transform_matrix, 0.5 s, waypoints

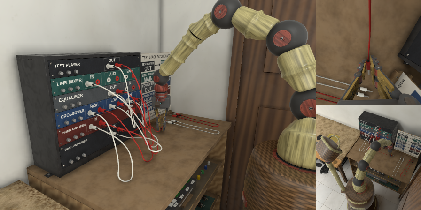R 577 -356 35, 0 -12 -99, 100 0 0, 12. Base. Camera 396 724 461, 18 -95 -27, -98 -18 0
matrix: 0.000 1.000 0.002 0.577 0.993 0.000 -0.118 -0.356 -0.118 0.002 -0.993 0.035; gripper: 0.012
base: 0.000 0.000 0.000

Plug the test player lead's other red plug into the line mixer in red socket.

matrix: -0.508 0.858 0.076 0.546 0.848 0.513 -0.131 -0.304 -0.151 -0.002 -0.989 0.206; gripper: 0.000
